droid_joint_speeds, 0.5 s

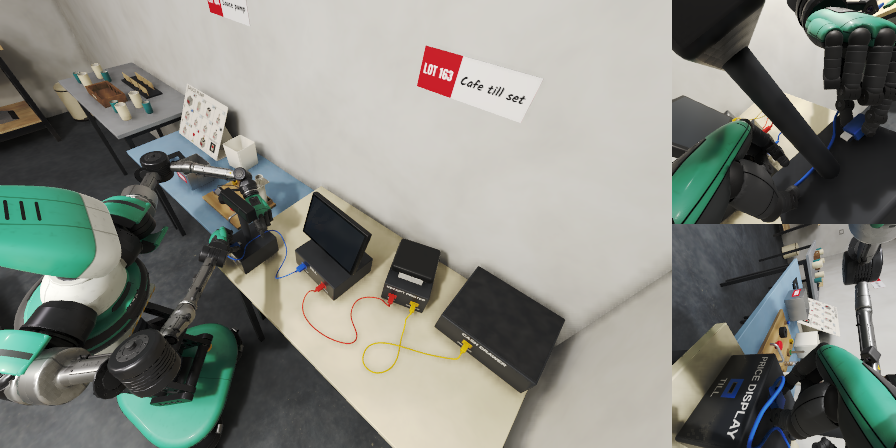R joints 119 3 -105 102 127 -20 -75, 330 269 107, 34 52 -79, -77 63 9, 8, tips 12 30 125, 15 61 127, 7 45 63, -10 43 56, -22 42 51. L joints 109 108 -99 115 -42 56 116, 413 340 106, 17 -32 -93, -53 77 -36, 14, tips 14 -27 124, 15 -68 126, 6 -44 74, -10 -40 66, -22 -39 59. Torso joints 178. Base. Camera 712 -384 963, -2 68 -74, 100 5 2

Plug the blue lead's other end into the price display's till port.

[-0.02, -0.03, -0.04, -0.03, 0.05, 0.03, -0.07, 1.00, 0.000, -0.008, 0.002, 0.000, 0.006, 0.002, 0.000, 0.000, 0.000, 0.000, 0.000, 0.000, 0.000, 0.000, 0.000, 0.00, 0.00, -0.01, 0.00, 0.00, 0.00, -0.01, 0.62, 0.000, 0.000, 0.000, 0.000, 0.000, 0.000, 0.000, 0.000, 0.000, 0.000, 0.000, 0.000, 0.000, 0.000, 0.000, 0.002, 0.000, 0.000, 0.000]
